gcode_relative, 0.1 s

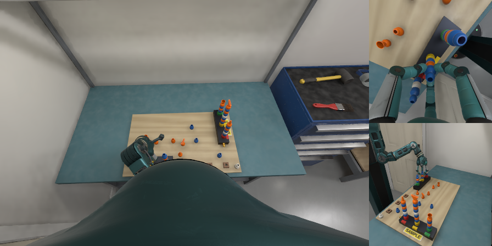R 355 160 128, 1 0 -100, -100 0 -1, 18, tips 0 -17 150, 14 8 150, -15 9 150. Base. Camera 94 -5 868, 51 -3 -86, -5 -100 0

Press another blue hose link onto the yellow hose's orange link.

G91 G1 X0.9 Y0.9 Z6.0 A0.0 B0.0 C0.0 S3.6
M100 (thumb) 0.0 -13.1 9.0
M100 (index) 18.0 10.0 14.0
M100 (middle) -17.0 10.0 14.0
